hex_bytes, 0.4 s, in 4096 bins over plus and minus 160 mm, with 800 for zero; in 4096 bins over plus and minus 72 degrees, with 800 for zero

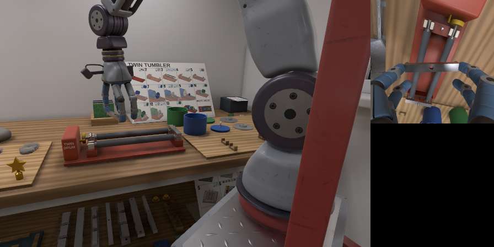R -192 163 653, 6 100 3, -62 1 78, 96, tips 18 -57 146, 18 55 146, -18 48 147, -18 -50 147. Base. Camera 290, 1 28 96, 100 -3 0

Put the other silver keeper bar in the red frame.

B088B993B8167EE9B25C480080080080080E808800800800800800800800800800
